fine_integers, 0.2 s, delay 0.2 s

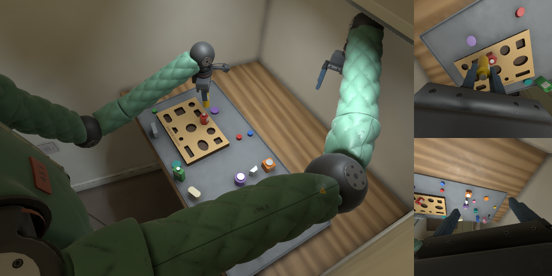R 974 -127 367, -24 -12 -96, 35 -93 3, 110. L 743 270 173, 4 -1 -100, -70 -71 -2, 27. Camera 233 -410 1085, 34 46 -82, 79 -61 -1
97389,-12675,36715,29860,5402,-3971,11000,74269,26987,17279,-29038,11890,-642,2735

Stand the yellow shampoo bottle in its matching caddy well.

97393,-12641,36706,29850,5403,-3975,11000,73774,35338,14696,-29296,11329,-71,0
